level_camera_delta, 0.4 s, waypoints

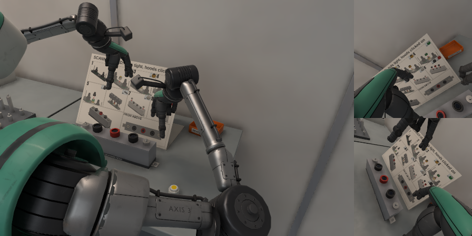R -33 414 685, -9 100 0, -23 -2 97, 96, tips 15 -12 123, 24 105 124, 6 106 125, -10 40 67, -21 39 60. L -167 321 789, 0 100 0, -37 0 -93, 96, tips 15 12 123, 23 -106 124, 6 -106 125, -10 -40 67, -21 -39 60. Base. Camera 598, 3 50 87, 100 -5 0

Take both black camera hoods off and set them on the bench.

R432518517501479489500t500500500i500500500m499500500r500500500l500500500 L500500500500500500500t500500500i500500500r500500500l500499500 B500500500
